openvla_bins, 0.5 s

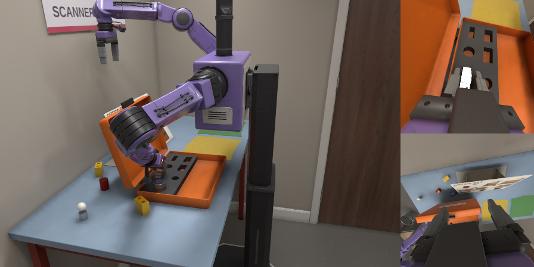R -405 -331 1317, 3 93 36, 24 -36 90, 94. L -171 143 1238, 21 38 90, 97 7 -25, 34. Base. Camera 1453, -2 -93 -36

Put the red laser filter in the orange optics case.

128 128 128 128 128 128 255 104 123 55 114 132 135 128 128 128 128
